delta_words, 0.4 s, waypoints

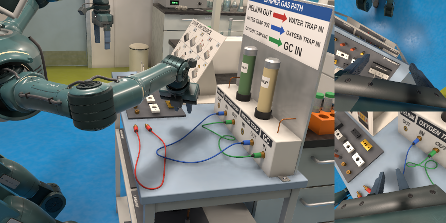R 73 424 980, 19 79 58, 95 0 -32, 31. L -251 323 1377, 0 100 0, -49 0 87, 110. Base. Camera 512, 2 41 91, 100 -5 0

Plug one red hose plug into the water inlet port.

R left 59 down 5 near 34 ccw 34 L right 0
